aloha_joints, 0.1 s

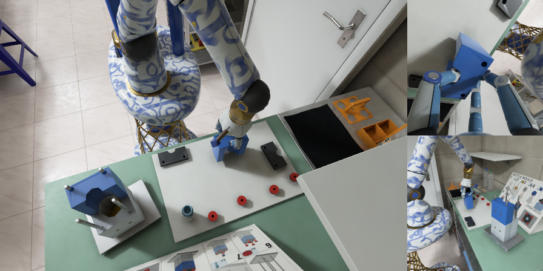R joints -15 24 15 114 0 53 -150, 371 192 936, -21 0 -98, -98 2 21, 11, tips 0 -26 146, 6 5 146, -4 4 147. Torso joints 539. Base. Camera 671 -16 1535, -46 19 -87, 33 94 3
[-0.263, 0.413, 0.260, 1.996, 0.007, 0.931, -2.617, 0.07, 0.000, -0.026, 0.146, 0.006, 0.005, 0.146, -0.004, 0.004, 0.147, 0.539, 0.000, 0.000, 0.000]

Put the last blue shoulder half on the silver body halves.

[-0.190, 0.234, 0.223, 2.053, 0.081, 0.979, -2.522, 0.23, 0.000, 0.005, 0.129, -0.027, -0.016, 0.111, 0.032, -0.018, 0.108, 0.539, 0.000, 0.000, 0.000]
